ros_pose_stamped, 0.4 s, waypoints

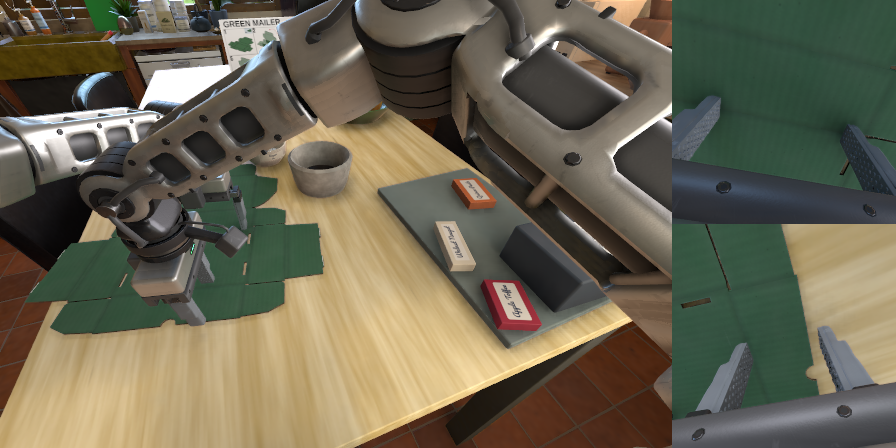R 403 110 36, 5 -1 -100, -99 14 -5, 60. L 591 109 15, 0 0 -100, -14 -99 0, 110. Base. Head -15 42. Camera 118 -22 398, 72 -19 -67, -26 -97 0
right_pose: {position: {x: 0.4033, y: 0.1099, z: 0.0360}, orientation: {x: -0.657, y: 0.754, z: -0.020, w: 0.015}}
right_gripper: {position: 0.0604}
left_pose: {position: {x: 0.5908, y: 0.1089, z: 0.0149}, orientation: {x: -0.998, y: 0.071, z: -0.002, w: 0.000}}
left_gripper: {position: 0.1098}
base: {forward: 0.0000, left: 0.0000, turn_left: 0.000}
head: {pan: -0.262, tilt: 0.735}

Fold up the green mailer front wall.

right_pose: {position: {x: 0.4072, y: 0.1085, z: 0.0343}, orientation: {x: -0.657, y: 0.754, z: -0.019, w: 0.014}}
left_pose: {position: {x: 0.5911, y: 0.1096, z: 0.0011}, orientation: {x: -0.998, y: 0.070, z: -0.001, w: 0.007}}
left_gripper: {position: 0.1100}
base: {forward: -0.0001, left: 0.0000, turn_left: 0.000}
